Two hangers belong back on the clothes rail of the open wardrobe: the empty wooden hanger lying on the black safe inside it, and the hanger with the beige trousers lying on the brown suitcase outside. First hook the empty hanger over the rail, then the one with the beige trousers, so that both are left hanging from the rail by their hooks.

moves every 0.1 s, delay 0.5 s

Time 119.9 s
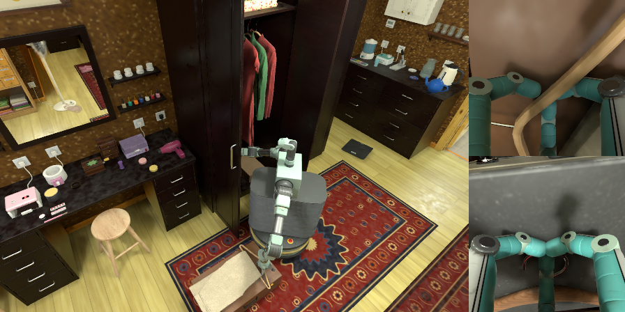C541 R466971739488599507401488500001t500491629i507502629m492504629e539898715 L556999505505600501478502403009t500512629i514492628m491497626e562897478

Rt500502500i499500500m501499500 Lt500501506i502499506m498498507
Lt500500505i500499505m500499505
Lt500499504i500500504
Rt500501500m501498500 Lt500496501i497501502m503501502
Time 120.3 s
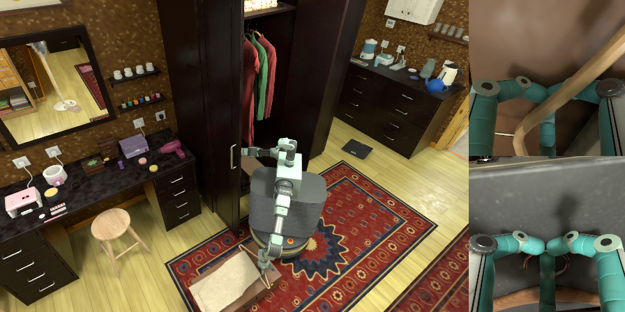C541 R466971739488599507401488500005t500488630i508504629m492506629e539898715 L555999505505600501478502403000t500508626i507496626m493497625e562897478

Ri498500500 Lt500495500i496503500m504502501
Lt500494496i492505494m508504495
Lt500486489i482510483m517510484
Rm502499499 Lt500479482i475515472m524514473
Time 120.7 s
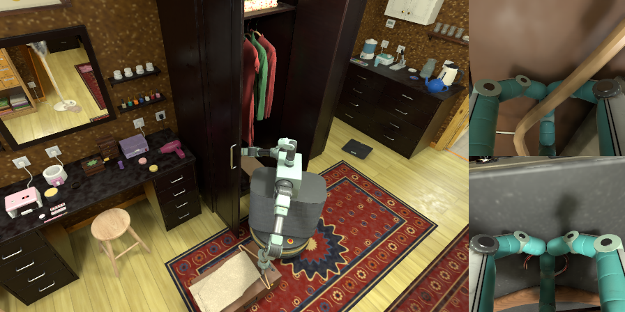C541 R466971739488599507401488500004t500490631i508504630m492506630e539898715 L555999505505600501478502402001t500509632i508495632m493496632e562897478

L500498500t500482485i477513477m521513478
R502499498 L500498500t500487489i483510484m517510484
R504499496i498500499 Lt500491493i487508490m512508490
R506499492500501500500t500501500i497500498m503498498 Li488508490
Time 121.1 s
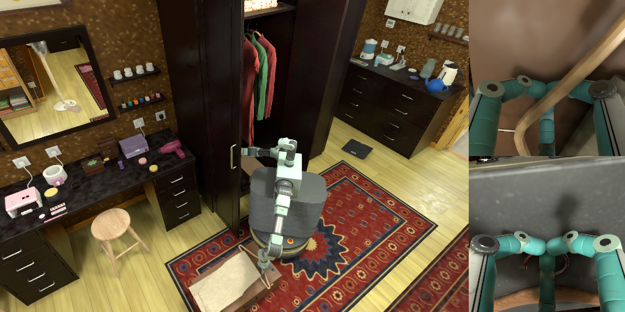C541 R466971739488599507401488500003t500490631i508504630m492505630e539898715 L555999505505600501478502402000t500507634i507496634m494496633e562897478

R510499488500502500500i497499498m504498498
R514499482500503500500t500502499i496499497m505497497 Li487508489
R518499478500504500500i495498497 Lt500489492m513508489
R521499473500504500500t500503498i495498496m506497496 Li486508488m514508488
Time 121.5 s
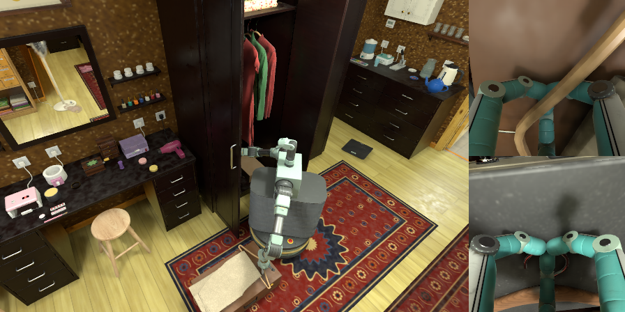C541 R466971739488599507401488500003t500490631i508504630m492505630e539898715 L555999505505600501478502403000t500505633i506496633m495496632e562897478

R523499470500505500500i494498496 Lm514509488
R524499468499505500500i493498495m507496495 Lt500488491i485509487m514509487
R524499467499505500500t500503498i492498494m508496494 Lm515509487
R524499467499505500500t500506497i491497494m510495494 Lt500488490i484509486m515510486
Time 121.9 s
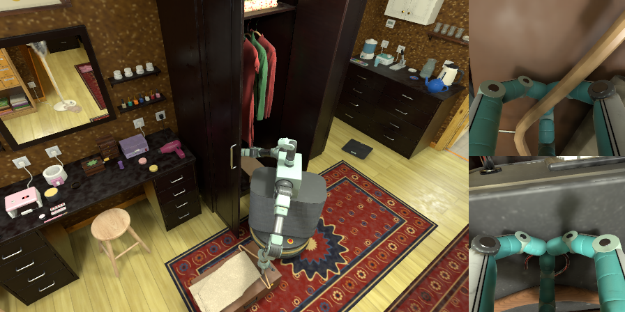C541 R469971736488599507401488502002t500491631i508504630m492505630e543902717 L555999505505600501478502402000t500506633i506496633m495496632e562897478

R522499467500505500500i490497493m510495493 Lt500487490i484510485m516510485
R519499467500506500500i489497493m511494493
R514499467500508500500t500506496i489497492m512494492 Lt500487489i483510484
R508499466499510500500i488496491m512493491 Lt500486489m517511484
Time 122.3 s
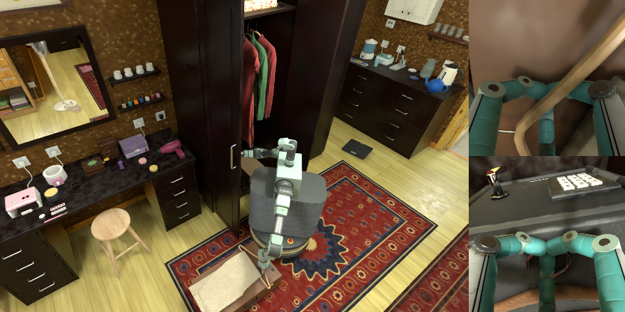C541 R475970727489599508401488507002t500491630i508503630m492505630e551907720 L555999505505600501478502402000t500506633i506496633m495496632e562897478

R501499466499511500500t500507495i487496490m513493490 Li482511483
R497499466499512500500m514493489 Lm518511483
R493499466500513500500t500508494i486496489m514492488 Lt500485488i481511482m518511482
R491499466500514500500 Lm519511482
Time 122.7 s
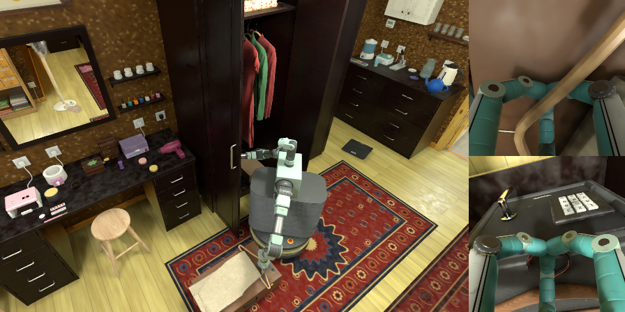C541 R482970717489599509402488512001t500492630i508503630m492505630e557911722 L555999505505600501478502402000t500506633i506496633m495496632e562897478

R490499468500514500500i485495488m516492487 Lt500485487i481512481m519512481
R491499471500512500500t500509493i484495487m516492486 Lt500484487i480512480
R492499475500510500500 Lm520512480
R494499481500508500500i483495486m517491485 Lt500484486i479512479
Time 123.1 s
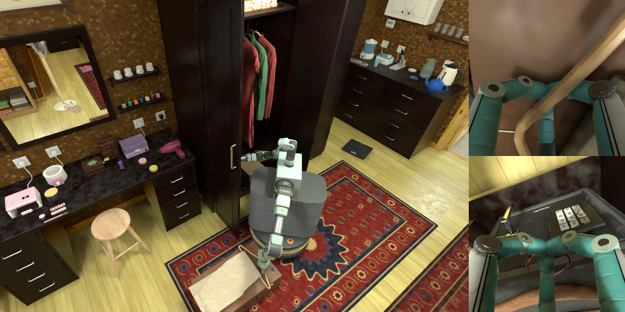C541 R483970706490599509404488524001t500493630i508503630m492505630e557914719 L555999505505600501478502402000t500506633i506496633m495496632e562897478

R496499487500506500500t500510492i483494485m518491484 Lm521513479
R498499492i482494484 Lt500483485i479513478m521513478
Rt500511492m519490483 Li478513477
Ri481494483m520490482 Lm522513477
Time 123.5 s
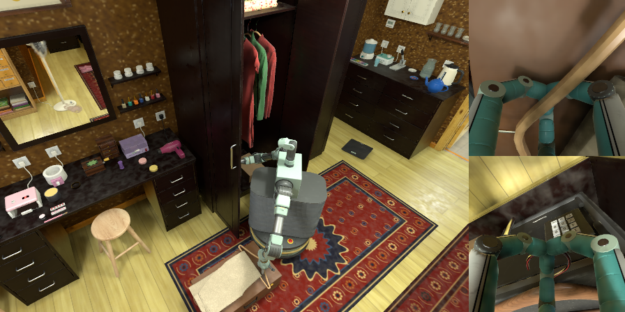C541 R480970698492599511407488536000t500493630i507503630m492505630e552915712 L555999505505600501478502402000t500505633i506496633m495496632e562897478

R500498499 Lt500482484i478513476
Rt500511490i480493481m521489480 Li477514476m522514476
Li477514475m523514475
Rt500512490i479493480m522489479
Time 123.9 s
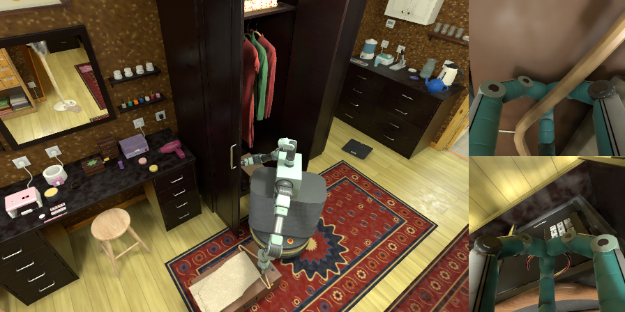C541 R478971693493599511410489543000t500493630i507503630m492505630e549916709 L555999505505600501478502402000t500505633i506496633m495496632e562897478

hold
Rt500513490i478493479m523488478
hold
R500499500 Lt500481483i476514474
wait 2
R499499499500502501500
R497499497500503501500
R493499493500507501500
R489499488500510500500
R486499485500513500500
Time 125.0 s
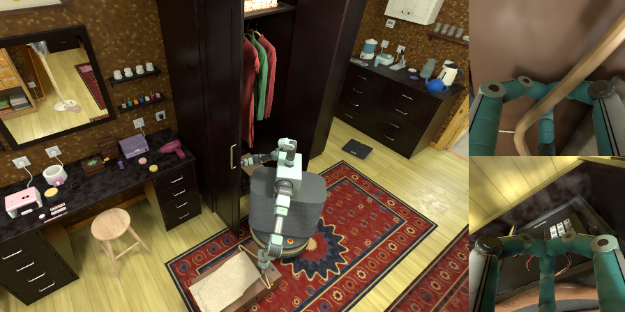C541 R478970692493599511410489543000t500494630i507503630m492505630e549916708 L555999505505600501478502402000t500505633i505496633m495496632e562897478

R484499483500514500500
R485499485500513501500t500511491i477493478
R487498487500511501500
R492499492
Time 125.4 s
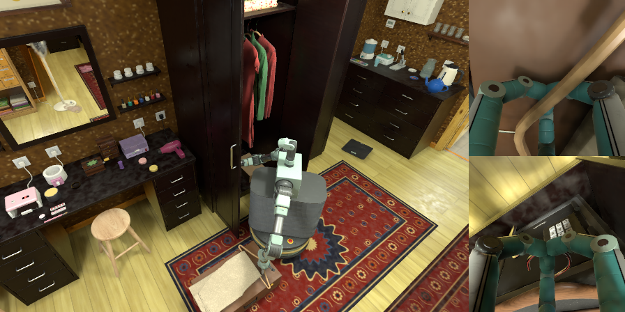C541 R477970691493599512412488546000t500494630i507503630m492505630e548916707 L555999505505600501478502402000t500505633i505496633m495496632e562897478

hold
R498499498499502500500
hold
hold
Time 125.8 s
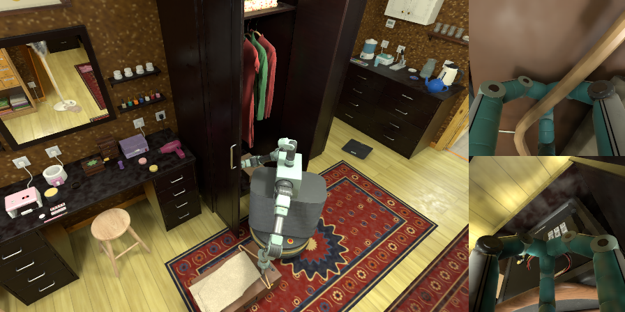C541 R472971686495599513420488558000t500494630i507503630m492505630e542915701 L555999505505600501478502402000t500505633i505496633m495496632e562897478

R501498500
R501498500500500501500
hold
hold
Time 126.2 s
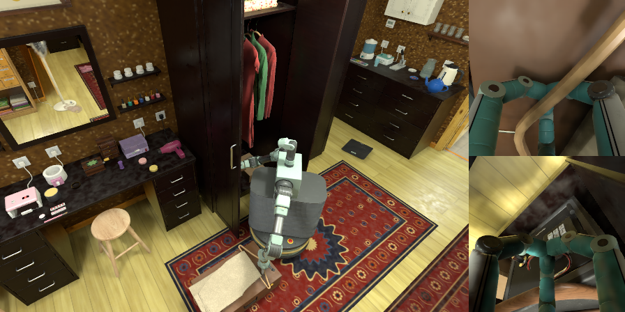C541 R470971684495599513422488562000t500494630i507503630m492505630e540914698 L555999505505600501478502402000t500505633i505496633m495496632e562897478

hold
R500499502
R500499504t500510492i477494478m523488477
R499499508
R498499511t500508494i483493484m519491483
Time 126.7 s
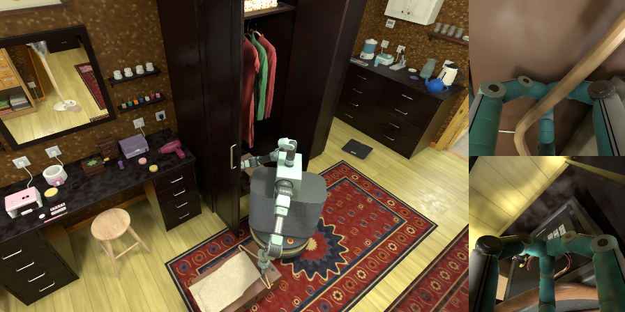C541 R470970684495599512423489562000t500494630i507503630m492505630e540914698 L555999505505600501478502402000t500505633i505496633m495496632e562897478

R498499511t500503498i493498495m507496495
R499498509t500499500i501500500m500500501
R500498506t500498500i502501500m498501500
Rt500497500i503502500m497502500
R500499502t500496500i504503500m496502500
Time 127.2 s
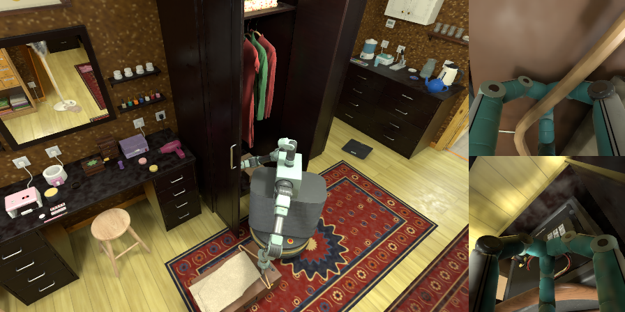C541 R470971685495599513423488562000t500494630i507503630m492505630e540914699 L555999505505600501478502402000t500505633i505496633m495496632e562897478

Rt500486501i510507501m490506501
Rt500484502m492505502
Rm493504501
Rt500497501i504503501m497501501
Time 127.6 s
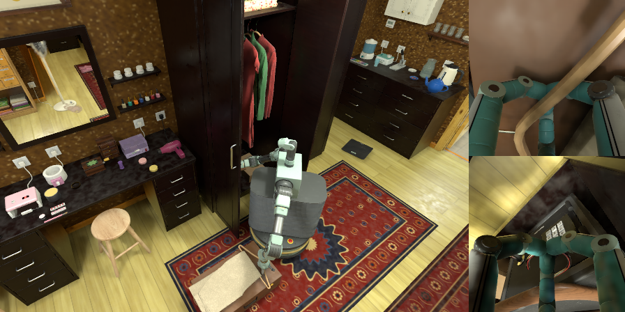C541 R469970688495599512423488562002t500492631i508503631m491505631e540913700 L555999505505600501478502402000t500505633i505496633m495496632e562897478

hold
Ri501501501
Rt500499500i502501501m498501501
Rt500499500
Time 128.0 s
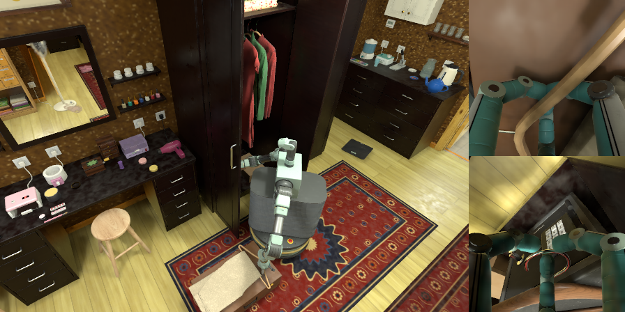C541 R469970688495599513423488562022t500480632i516508631m484510631e540913700 L555999505505600501478502402000t500505633i505496633m495496632e562897478

Ri501501500m499501500
hold
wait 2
R501498501
R501495501
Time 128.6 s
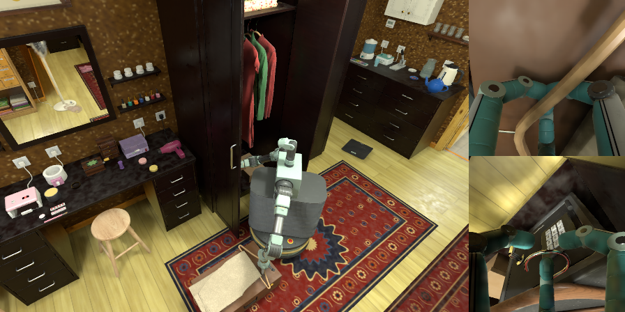C541 R469970688495599513423488562031t500476633i520511633m480511633e540913700 L555999505505600501478502402000t500505633i505496633m495496632e562897478

R501491501
R501483501
R502476502499499502500t500499500i501500500m499500500
R506475507496496507500
R511477513493494513500t500498500i502501500m498501500
R517483520490491519500
R521486523489489524500t500498500i502502500m497502500
R524488526490489528500t500498500
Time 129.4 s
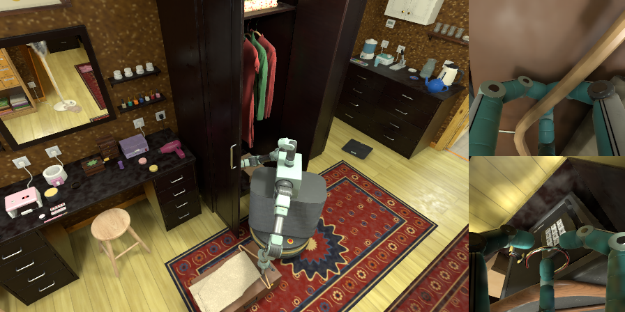C541 R469969688495599513423488562032t500476633i521512633m480512633e540913700 L555999505505600501478502402000t500505633i505496633m495496632e562897478

R526489527492490531500t500497500i503502500m497502500
R528490527495492532500i502501500m498501500
R529491527498493533500t500497500i503501500m497501500
R530492526502495534500m498501500e588513515
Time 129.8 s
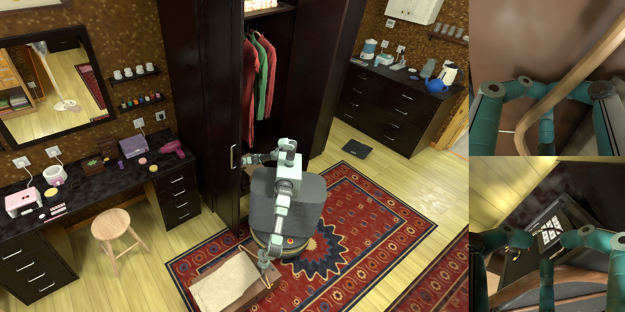C541 R471962691484599507421483559035t500474633i522513633m478513633e547914708 L555999505505600501478502402000t500505633i505496633m495496632e562897478

R530493525505497534500t500497500i503501500m497502500
R530495523509499533500i502501500
R530497521512501532500t500497502i503502502m497502502
R529500519515503531500t500498501m498501502
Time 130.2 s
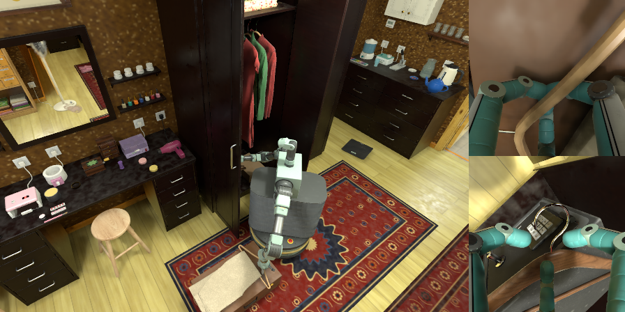C541 R477959698459591495422468554040t500472633i524514633m476514633e570919722 L555999505505600501478502402000t500505633i505496633m495496632e562897478

R529502517517504529500t500497503i502502503m498501503 Lt500483485i478513477m522514477
R528505516519506527500 Lt500486489i482511483m518511483
R527508515521507525500 Lt500489491i485509487m514509487
R525513513522508523500
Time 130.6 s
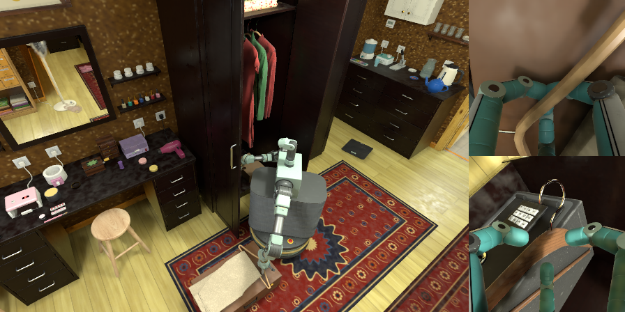C541 R485957705431572493435442549046t500469633i527515633m473516633e596922726 L555999505505600501478502402000t500505633i505496633m495496632e562897478

R524517512524509521500
R521521510524510517500 Lt500488491m515509487
R519525508522511513500 Li484509486m515510486
R514524505518510508500 Lt500488490i484510485m516510485
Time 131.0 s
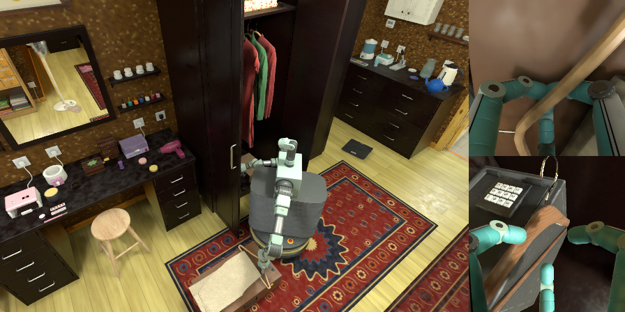C541 R494956712410544506461416538053t500465635i530518636m470517636e616929716 L555999505505600501478502402000t500505633i505496633m495496632e562897478

R509520502512508505500 Lt500487490
R505512501507505502500 Lt500487489i483510484
Lm517511484
Lt500486489i482511483
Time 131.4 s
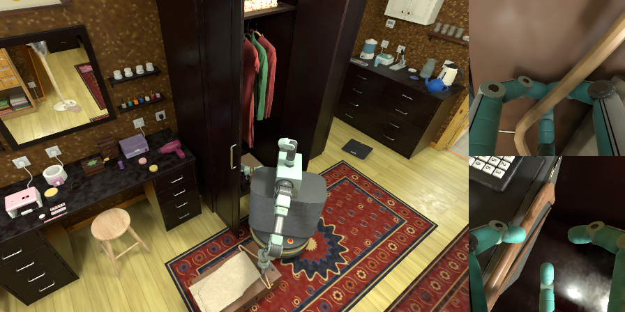C541 R500959717404519521485403518054t500465636i530518636m470517636e625939693 L555999505505600501478502403000t500505633i505496633m495496632e562897478

Lm518511483
Lt500485488i481511482m518511482
R500499500 Lm519512482
R499499500 Lt500485487i480512481m519512481
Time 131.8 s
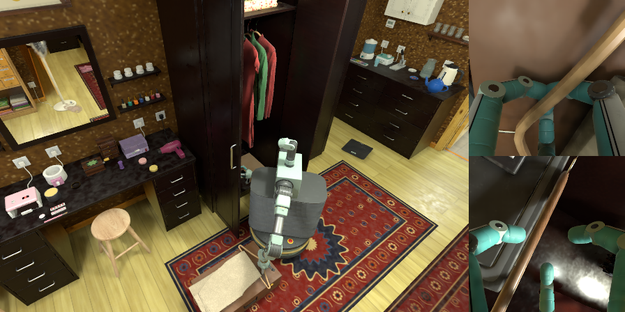C541 R504966719406508532493400503054t500465636i530518636m470517636e623944674 L555999505505600501478502402000t500505633i505496633m495496632e562897478

R495499502 Lt500484487i480512480m520512480
R490500504 Lt500484486i480512479
R482500507500500501500 Li479512479m521513479
R476501509
R471501510
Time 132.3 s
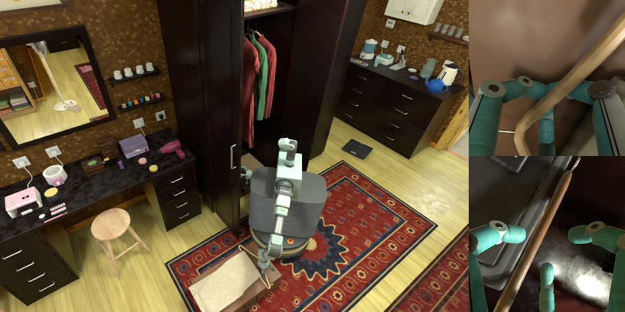C541 R504966719406507533493400502054t500465636i530518636m470517636e622944673 L555999505505600501478502402000t500505633i505496633m495496632e562897478

R470501511t500504498i497498497m504498497
R473501509t500507497i496497497
R478501508t500506497i496497497m504498497 Lt500483485i479513478m521513478
R486502505t500502499i497498499m503498499 Li478513477
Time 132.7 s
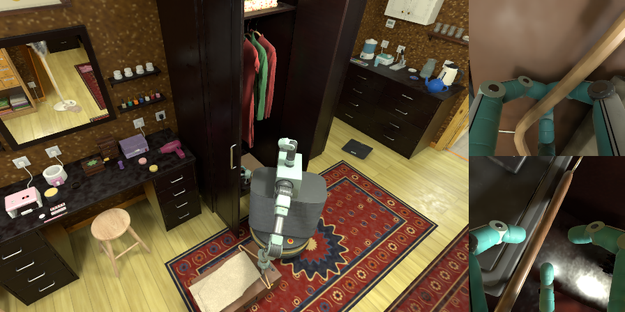C541 R502966720406507533493400502054t500465636i530518636m470517636e620944674 L555999505505600501478502402000t500505633i505496633m495496632e562897478

R493503503t500500499i496498499m504497499 Lm522513477
Ri495497500m505497500 Lt500482484i478513476
Rt500501500 Li477514476m522514476
Rt500502500i496497500m504498500 Li477514475m523514475
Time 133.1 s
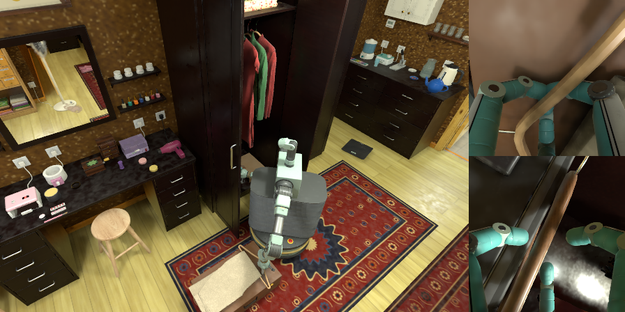C541 R492967723406506533494400502046t500470634i527516634m473516633e611946677 L555999505505600501478502402000t500505633i505496633m495496632e562897478

Rt500506500i495497500m505497500 Lt500481483i477514474
Lm523514474
R501500500t500505500i495497500m504497500
Rt500504500i495497500m505497500
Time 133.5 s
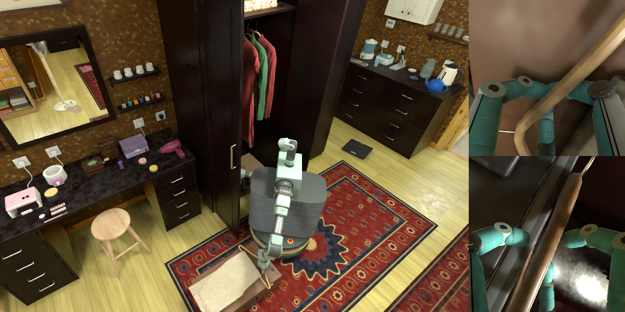C541 R489968724406506533494400502039t500471632i523513633m477513633e607946678 L555999505505600501478502402000t500505633i505496633m495496632e562897478

Rt500503500i495497499
R501500501t500504500i499499499m505498500
Rt500504500m505497500
Rt500505500m501500500
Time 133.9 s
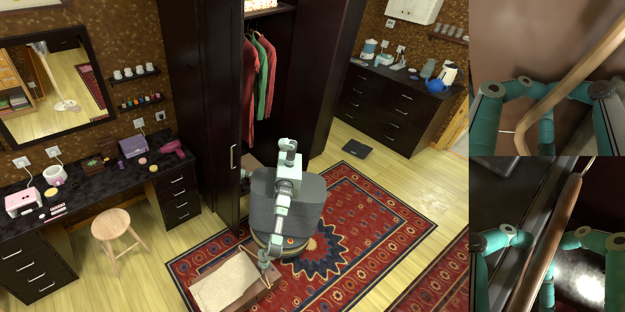C541 R489968724406506533494400502028t500476633i518511633m482510633e607946678 L555999505505600501478502402000t500505633i505496633m495496632e562897478

Rt500505500
Rt500503497i494496496m506496495
Rt500509493i485489489m516489487
Rt500515487i477485479m523485477
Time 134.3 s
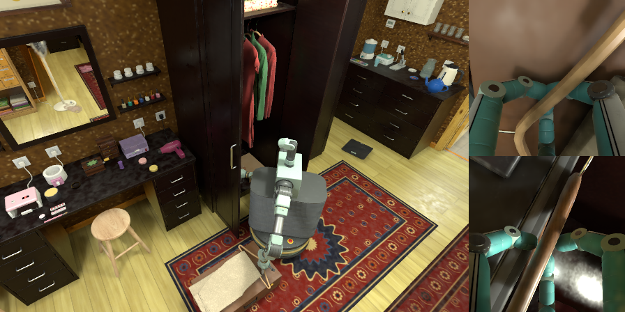C541 R489968724406507533494400502020t500480633i515510633m487508633e607946677 L555999505505600501478502402000t500505633i505496633m495496632e562897478

Rt500518486i479485480m521486479
Rt500519486i486486486m519486481
Rt500519488i485486485m518486483
Rt500518488
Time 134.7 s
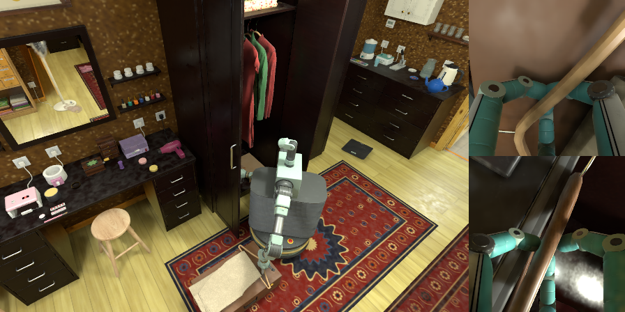C541 R489968724406507533494400502018t500484633i515511633m487509633e607946678 L555999505505600501478502402000t500505633i505496633m495496632e562897478

Ri485485483
hold
hold
hold
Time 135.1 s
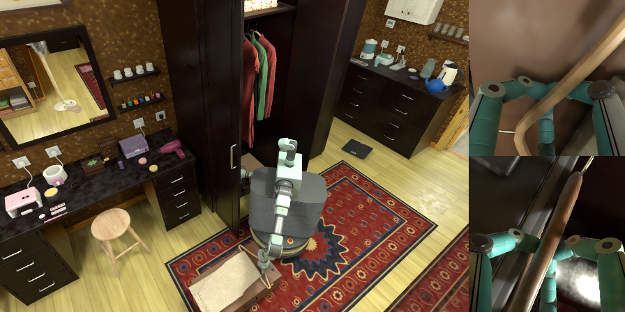C541 R489968724406506533494400502008t500484631i505509628m493507630e607946678 L555999505505600501478502402000t500505633i505496633m495496632e562897478

hold
Rt500518487i485485481m518484482
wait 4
R500498500i485485480m517484483 L500498500
R500496500 L500497500
R500490500 L500494500
R500483501 L499492499
R500473501i486486483 L499488499
R501466501499501501500 L498485498
R501461503496501502500 L497480498t500483485i478513477m522513477
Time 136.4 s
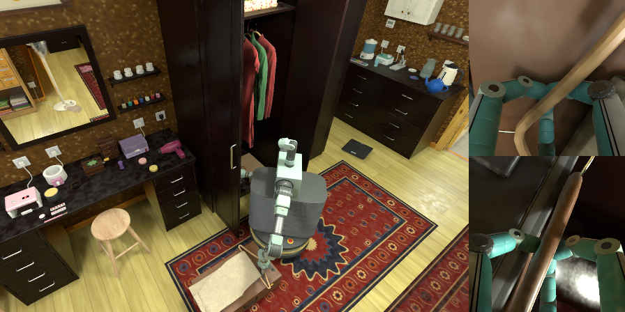C541 R489968724406506533494400502008t500484632i505509629m493507631e607946677 L555999505505600501478502402000t500505633i505496633m495496632e562897478

R502459505493503503500 L497477498t500481483i476514474m523514474
R504459510487504505500 L496472497
R505461514482506507500 L496470497
R507464519476508509500t500518486m516484484 L495468497
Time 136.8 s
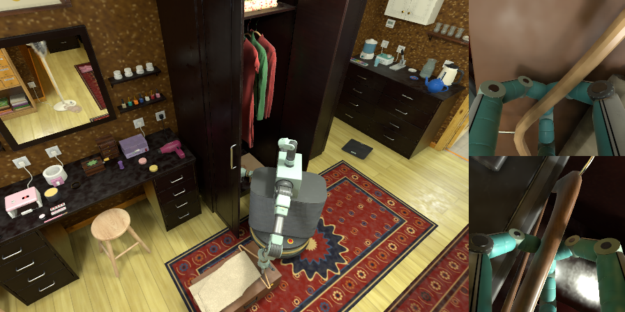C541 R489963724406507533494400502008t500484631i505509629m493506631e608945679 L555999505505600501478502402000t500505633i505496633m495496632e562896477

R507466522471510510500 L495468497
R508468524468511511500 L495468497
R508468525466511512500 L495468497
R509469526466512512500e486502496 L495467497
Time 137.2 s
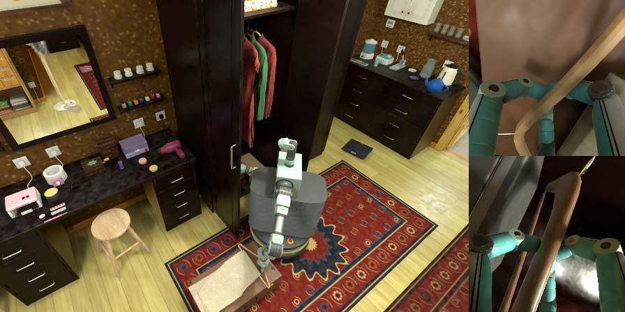C541 R490952726407507535496401511007t500484631i505509629m493506631e611944683 L554999504505600501478502402000t500505633i505496633m495496632e562891475

R509468527466512512500e481502497 L495467497
R509468527466512512500 L495467496
R509469527466512512500 L494467495
R509469526465512512500 L492466494
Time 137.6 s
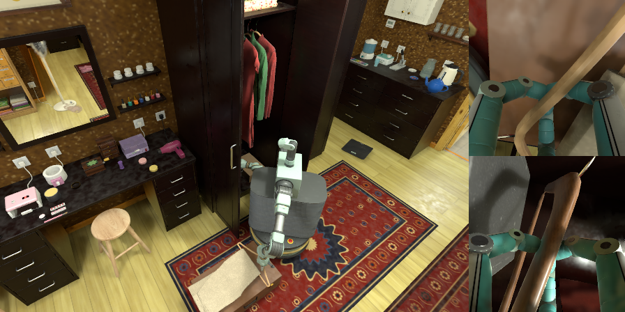C541 R492942732410510542508408539007t500484631i505508629m493506631e611944684 L553999503505600501478502402000t500505633i505496633m495496632e562883472

R509469526465512512500 L490465493
R509468526466512512500m515484485 L488465492
R508467526467512512500 L486463491
R507464524469511511500 L485463490
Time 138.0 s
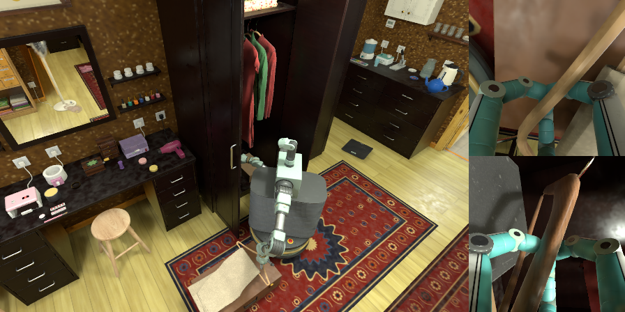C541 R495932741414516549525430567007t500484631i505508629m493506631e606945683 L551994502505600501478502403000t500505633i505496633m495496632e562875470

R504458522471511511500 L484463490
R500450517477510509500 L484463489
R496441512482510507500e436476519 L484462489
R491433506489509505500 L483461488
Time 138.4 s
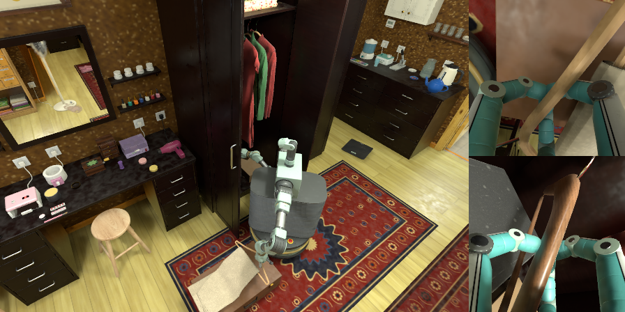C541 R497924749418524552541462583007t500484631i505508629m493505631e595945682 L548984500505600501478502402000t500505633i505496633m495496632e563866468

R488425502493509503500t500519485 L483461489
R485420499496509502500 L483461489e509474501
R484417497498509501500 L483462489e510475501
R483416496499508501500m514483486 L484464489
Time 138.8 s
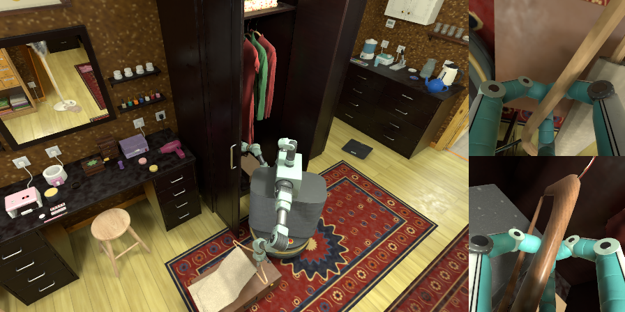C541 R498911755421531553553492584007t500484631i505508629m493505631e580942685 L543973496505600501478502402000t500505633i505496633m495496632e564856467

R483416496500508501500e429433506 L486467490
R484418496500508501500e437431504 L487470491
R485423496500507501500e448433504 L489474493
R487433496500506501500e460441502 L491478494
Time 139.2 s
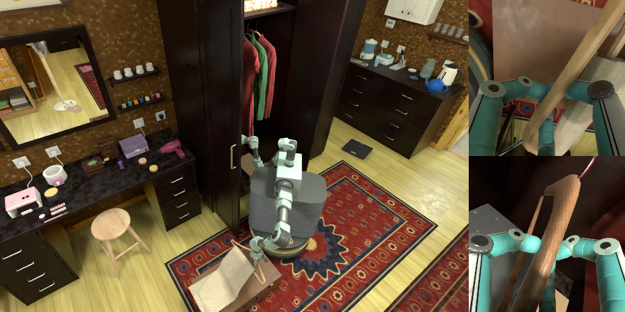C541 R495892756424533557560500580007t500484631i505508629m493505631e558932690 L538963493505600501478502402000t500505633i505496633m495496632e566847467

R490445497500505501500e471452501 L494483496
R493462498e482467501 L496488497
R496475500500502501500e490479501 L498491499
Re495490500
